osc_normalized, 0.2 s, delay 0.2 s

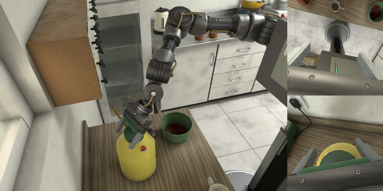R 738 -73 247, 64 29 -71, 40 -91 0, 89. L 297 119 607, 0 0 -100, 0 -100 0, 110. Camera 739 432 872, -13 -75 -65, -97 22 -6

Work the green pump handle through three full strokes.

[-0.002, 0.001, 0.152, 0.000, 0.000, 0.000, -0.44, 0.000, 0.000, 0.000, 0.000, 0.000, 0.000, -1.00]
